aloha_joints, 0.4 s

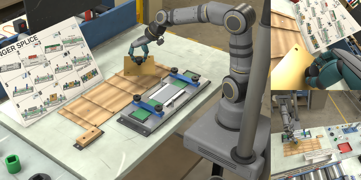R joints 22 1 23 110 27 38 -46, 487 66 114, 0 -1 -100, 87 49 0, 24, tips 13 20 104, 20 57 105, 5 57 105. Torso joints 427. Base. Camera -411 1136 953, 53 -62 -58, -77 -64 -2
[0.386, 0.017, 0.397, 1.927, 0.472, 0.669, -0.804, 0.30, 0.013, 0.020, 0.104, 0.020, 0.057, 0.105, 0.005, 0.057, 0.105, 0.427, 0.000, 0.000, 0.000]

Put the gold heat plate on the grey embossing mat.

[0.375, -0.220, 0.300, 2.144, 0.758, 0.979, -1.386, 0.12, 0.015, 0.042, 0.097, 0.018, 0.045, 0.101, 0.005, 0.047, 0.101, 0.427, 0.000, 0.000, 0.000]
